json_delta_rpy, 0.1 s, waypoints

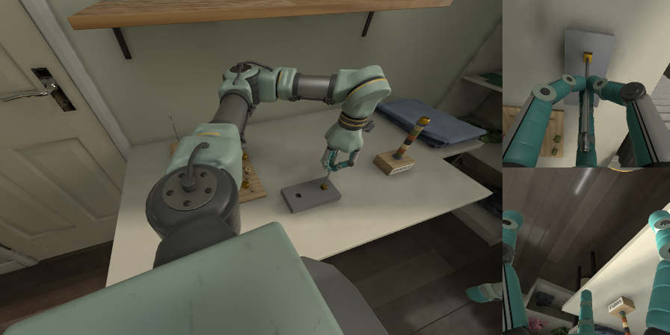R 451 -34 227, 0 0 -100, 0 100 0, 142, tips 0 -82 147, 71 41 147, -71 41 147. L 439 360 133, 0 0 -100, 54 -84 0, 0, tips 0 8 146, 6 -4 146, -8 -4 146. Base. Head 67 46. Camera 57 76 551, 26 64 -72, 92 -38 0

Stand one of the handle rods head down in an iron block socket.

{"right": {"position": {"x": 0.1, "y": 0.2, "z": -0.4}, "rotation": {"roll": 0.1, "pitch": -0.1, "yaw": 0.0}}, "left": {"position": {"x": -0.3, "y": 0.4, "z": -7.6}, "rotation": {"roll": 0.0, "pitch": -0.1, "yaw": -1.1}, "grip": 0.04, "thumb": {"thumb_x": 0.0, "thumb_y": -13.9, "thumb_z": -8.2}, "index": {"index_x": -18.8, "index_y": 9.4, "index_z": -13.0}, "middle": {"middle_x": 19.2, "middle_y": 10.8, "middle_z": -13.3}}, "base": {"forward": 0.5, "left": 0.3, "turn_left": 0.0}, "head": {"pan": -1.0, "tilt": 0.0}}
